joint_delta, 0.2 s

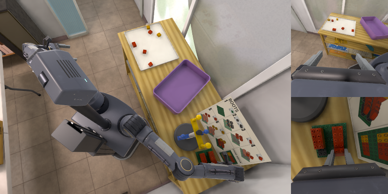R joints -80 -60 -114 42 -54 82 71, 180 -778 51, 10 11 -99, 72 -70 0, 30. L joints 70 -16 -16 115 42 85 56, 217 422 318, 71 -34 -62, -43 -90 0, 110. Torso joints 522. Base. Camera -43 -319 1156, 31 18 -94, 55 -83 2

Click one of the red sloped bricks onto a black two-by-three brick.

R500499499502499498501470 B500500500
